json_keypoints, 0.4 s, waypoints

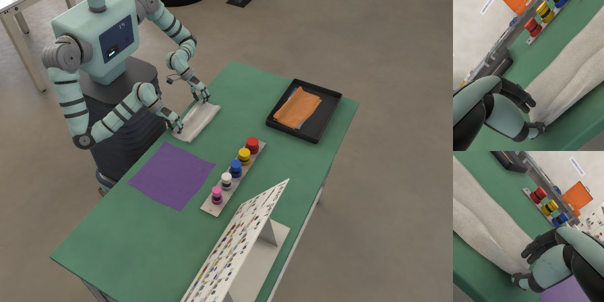R 402 -88 25, 14 0 -99, 99 2 14, 26, tips 13 20 104, 18 58 105, 3 58 105. L 398 120 26, 14 0 -99, -99 -2 -14, 25, tips 13 -20 104, 18 -58 105, 3 -58 105. Base. Camera 1101 -897 1103, -32 57 -76, 87 49 0
{"right": {"points": [385.5, -87.9, 144.3, 379.7, -88.3, 22.3, 424.8, -87.1, 28.7], "thumb": [12.7, 20.2, 104.5], "index": [17.8, 58.4, 105.3], "middle": [3.4, 58.3, 105.4]}, "left": {"points": [381.7, 120.0, 145.1, 375.9, 119.8, 23.1, 421.0, 120.9, 29.4], "thumb": [12.7, -20.2, 104.3], "index": [17.7, -58.4, 105.4], "middle": [3.1, -58.3, 105.0]}, "base": [0.0, 0.0, 0.000]}

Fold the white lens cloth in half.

{"right": {"points": [388.1, -87.6, 163.0, 381.3, -88.0, 40.8, 428.8, -86.7, 47.6], "thumb": [12.6, 18.2, 104.5], "index": [17.8, 59.7, 105.3], "middle": [3.3, 60.8, 105.4]}, "left": {"points": [384.0, 119.9, 163.4, 376.5, 119.5, 41.2, 424.8, 120.7, 47.9], "thumb": [12.6, -18.3, 104.3], "index": [17.7, -61.0, 105.4], "middle": [3.1, -60.8, 105.0]}}
